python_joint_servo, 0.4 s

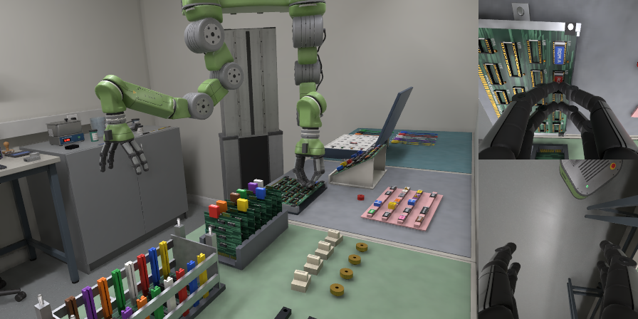R joints 65 -30 74 69 121 147 0, 228 -519 140, 0 0 -100, 57 82 0, 126, tips 18 -74 147, 18 74 147, -18 74 147, -18 -74 147. L joints -21 -26 27 107 138 127 22, 357 74 52, 10 -10 -99, 71 70 0, 0, tips 18 7 147, 18 -6 147, -18 -7 147, -18 7 147. Torso joints 820. Base. Camera 1348 -353 425, -95 19 -26, 21 98 -6
right.servo_j([1.140, -0.529, 1.287, 1.196, 2.108, 2.560, 0.007])
right.gripper.move(0.126)
right.move_thumb(0.018, -0.074, 0.147)
right.move_index(0.018, 0.074, 0.147)
right.move_middle(-0.018, 0.074, 0.147)
right.move_ring(-0.018, -0.074, 0.147)
left.servo_j([-0.370, -0.446, 0.477, 1.871, 2.415, 2.211, 0.377])
left.gripper.move(0.000)
left.move_thumb(0.018, 0.007, 0.147)
left.move_index(0.018, -0.006, 0.147)
left.move_middle(-0.018, -0.007, 0.147)
left.move_ring(-0.018, 0.007, 0.147)
torso.move(0.820)
base.move(0.000, 0.000, 0.000)

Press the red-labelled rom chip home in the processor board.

right.servo_j([1.136, -0.528, 1.287, 1.195, 2.106, 2.561, 0.010])
left.servo_j([-0.368, -0.438, 0.439, 1.859, 2.455, 2.145, 0.413])
left.move_thumb(0.018, 0.001, 0.144)
left.move_index(0.018, 0.002, 0.143)
left.move_middle(-0.018, 0.000, 0.144)
left.move_ring(-0.018, -0.002, 0.144)
